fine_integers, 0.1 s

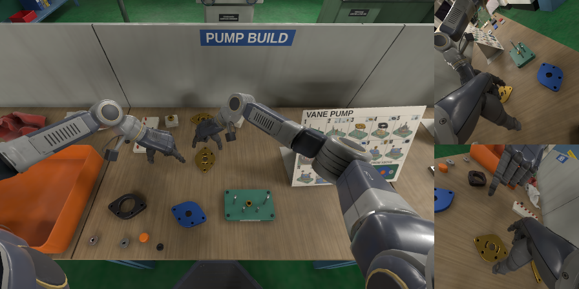R 554 41 97, -1 0 -100, 8 100 0, 61, tips 15 -5 124, 15 98 126, 6 43 75, -10 40 66, -21 39 59. L 457 169 149, 1 -2 -100, -2 100 -2, 64, tips 15 7 124, 15 -101 125, 6 -44 74, -10 -40 66, -22 -40 59. Base. Head 0 53. Camera 109 2 705, 60 0 -80, 0 -100 0
55377,4052,9729,-1242,-31269,-14,6091,1534,-510,12435,1481,9849,12567,591,4315,7484,-1015,4011,6608,-2108,3938,5940,45656,16940,14896,-264,31300,-318,6395,1517,691,12432,1528,-10053,12529,627,-4354,7397,-972,-4000,6570,-2162,-3960,5858,0,0,0,-6,9258

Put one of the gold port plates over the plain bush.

56130,4576,7738,-410,-31397,-43,6123,1531,-500,12437,1467,9922,12587,583,4295,7445,-1024,4010,6565,-2074,3940,5955,45368,17363,15213,-242,31346,-295,6409,1526,627,12433,1533,-10048,12532,628,-4397,7381,-971,-3987,6530,-2162,-3965,5920,2,8,1,-2,9256
